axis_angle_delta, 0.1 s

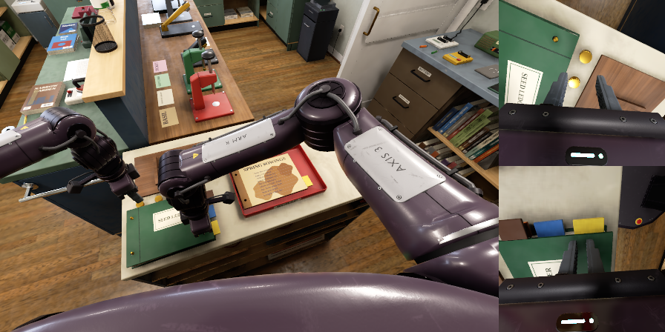R 347 108 46, 0 0 -100, -97 -23 0, 13. L 456 322 81, 0 0 -100, 86 51 0, 42. Base. Head -6 55. Camera 127 -4 659, 57 -6 -82, -10 -100 0

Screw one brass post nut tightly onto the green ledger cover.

right position: 0.0 0.0 -0.3
left position: -0.1 0.7 -0.3; rotation: 0.00 0.00 1.00 25.0
base: 0.0 0.0 0.0
